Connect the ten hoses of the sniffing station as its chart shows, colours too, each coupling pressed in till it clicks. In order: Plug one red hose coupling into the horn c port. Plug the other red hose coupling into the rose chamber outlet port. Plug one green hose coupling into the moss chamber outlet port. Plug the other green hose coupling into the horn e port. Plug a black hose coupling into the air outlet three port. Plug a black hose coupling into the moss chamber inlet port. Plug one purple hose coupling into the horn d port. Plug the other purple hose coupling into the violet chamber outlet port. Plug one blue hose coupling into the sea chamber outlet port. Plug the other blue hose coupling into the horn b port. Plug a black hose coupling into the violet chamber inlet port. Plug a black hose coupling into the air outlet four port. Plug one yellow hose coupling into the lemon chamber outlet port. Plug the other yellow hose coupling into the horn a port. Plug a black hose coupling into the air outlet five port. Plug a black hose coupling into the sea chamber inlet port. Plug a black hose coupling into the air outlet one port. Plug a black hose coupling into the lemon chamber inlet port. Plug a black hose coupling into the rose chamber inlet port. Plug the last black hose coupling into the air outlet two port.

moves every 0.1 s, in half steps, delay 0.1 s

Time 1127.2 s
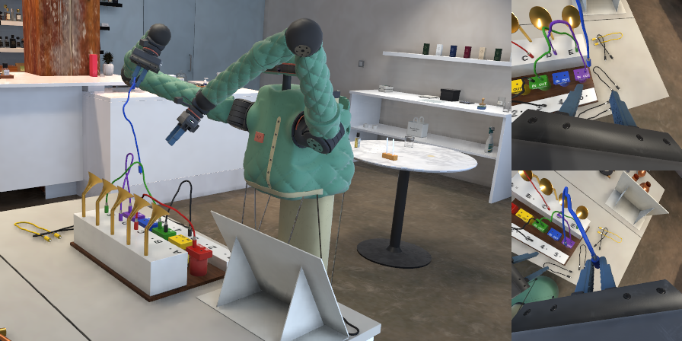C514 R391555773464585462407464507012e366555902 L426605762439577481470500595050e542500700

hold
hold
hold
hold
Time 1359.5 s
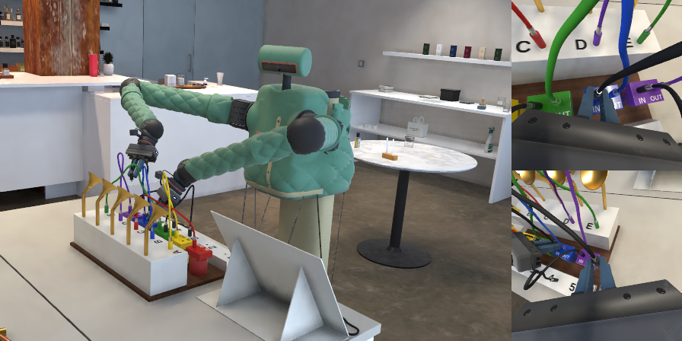C514 R394638755479570432405500530012e363575908 L417664714440576475462500592013e546571663

L502512498e490510501
L502512500e490508501
L500514500
L500516500
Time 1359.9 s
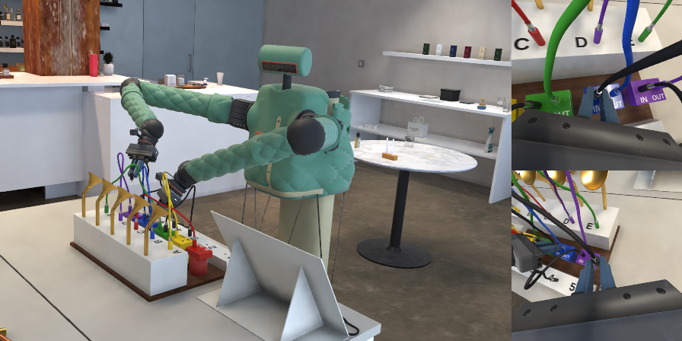C514 R394638755479570432405500530012e363575908 L417665714439575475462500592013e546571663

L500514498502500500500
L500508498
L500504498
L500498498
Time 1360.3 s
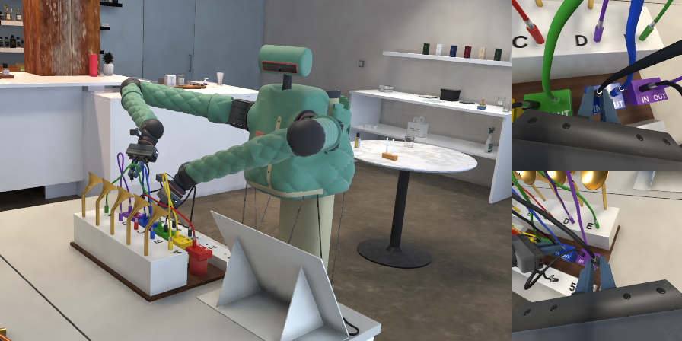C514 R394638755479570432405500530012e363575908 L417666714439575475462500592013e546572663

hold
hold
hold
L500500500
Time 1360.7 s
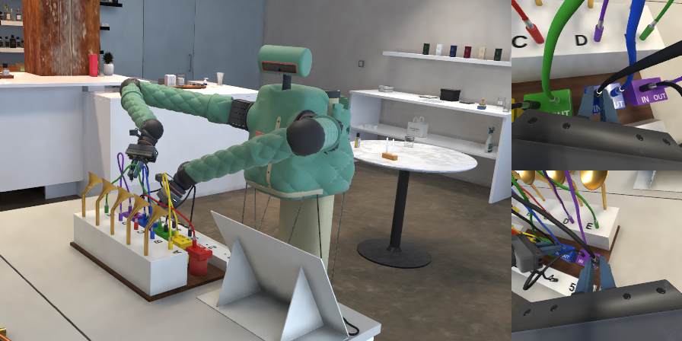C514 R394638755479571432405500530012e363575908 L417666714439576476462499593013e546572663

hold
hold
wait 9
L500500500500500500515
L500498500500500500510
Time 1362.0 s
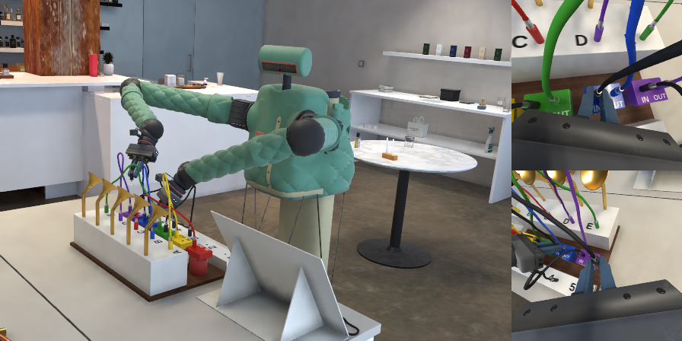C514 R394638755479570432405500530012e363575908 L417666714439576475462500592013e546572663

L502496500
R508498501500504500500 L506486501
R516502502500508500500 L508476501
R530510504502514500500 L510466503
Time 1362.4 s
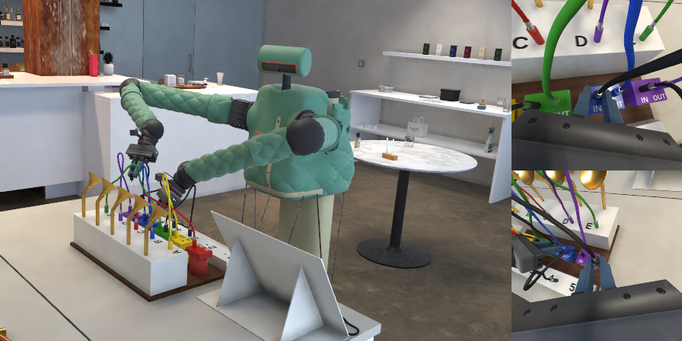C514 R394638755477571433405500532012e363575908 L417665714440576475462500592023e546571663

R542516506504522499500 L512460504
R553522507502530498500 L516448504e510472503
R561526509502536498500 L521438507e516462504
R565528509502538500500 L525432510e520462505
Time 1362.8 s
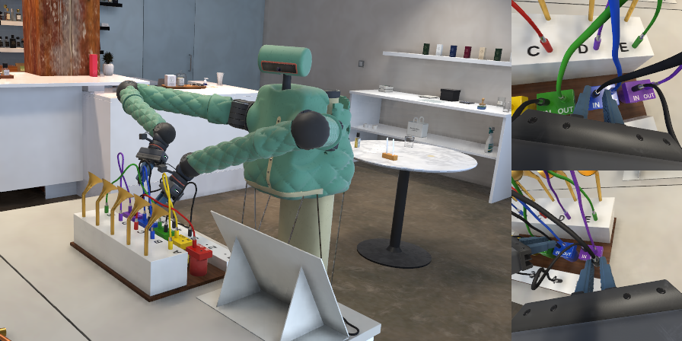C514 R403643756467572439412501548012e362577900 L420656715439576475462500592023e549567663

R565528511502536500500 L529434510e526464504
R563526511500536502500 L535428513e532462504
R563526511500536502500 L540422516e536462505
R557530508500536502500 L547420513e546460504
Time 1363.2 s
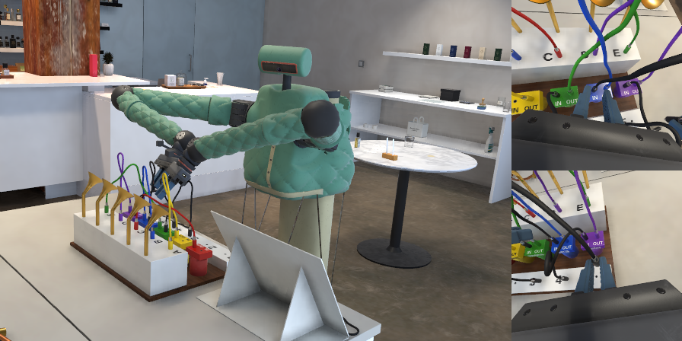C514 R416649758453572450427500569012e360580880 L426642717439576475462500592023e555558664

R550536507500532502500 L548424507e550464505
R532546500498526502500 L551426497e562468505
R515552496498518502500 L556424490e574472504
R495556491500510502500 L559426484e580478505
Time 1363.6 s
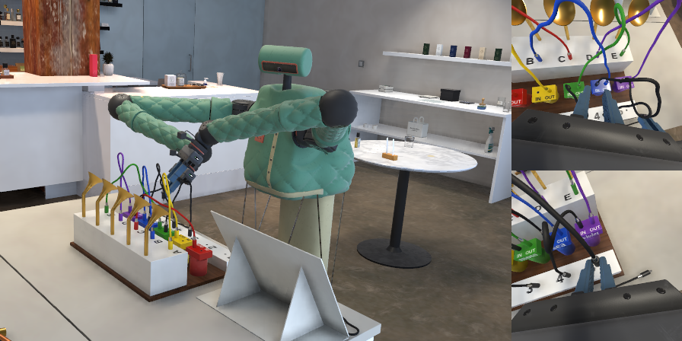C514 R424657758442571460444500583012e362588860 L436627717439575475462500592023e568549665

R485554490 L557430482e582486505
R483550492500502500500 L558430478e584492508
R485536494 L556432477e582496507
R490524497 L549440481e568498507
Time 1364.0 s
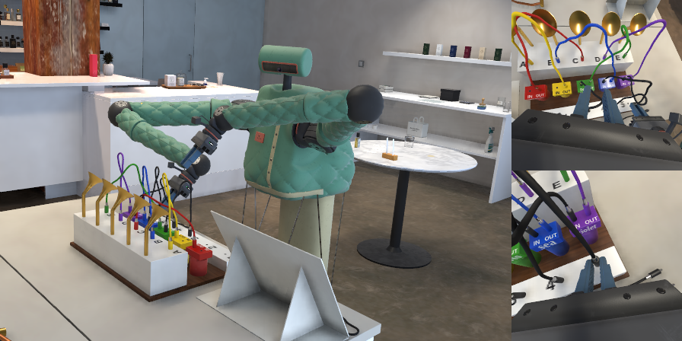C514 R422668756440571462447500585012e363595856 L448613713439575475462499592023e587545667

R494514499 L540452485e553500507
R498504500 L525466491
L517478496
L508488499
